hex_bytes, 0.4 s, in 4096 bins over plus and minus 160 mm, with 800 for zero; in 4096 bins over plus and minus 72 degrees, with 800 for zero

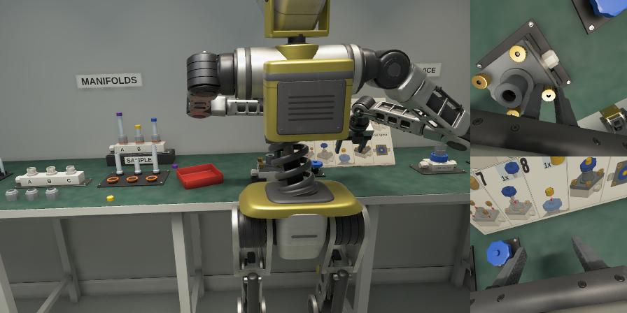R 424 346 1146, 1 85 52, 100 0 -1, 76. L 160 378 1098, 0 100 0, 70 0 -72, 21. Base. Camera 451, -1 30 95, 100 3 0

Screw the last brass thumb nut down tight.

8008008008008008004E17FF8018047F57F7DB2DDD800800800
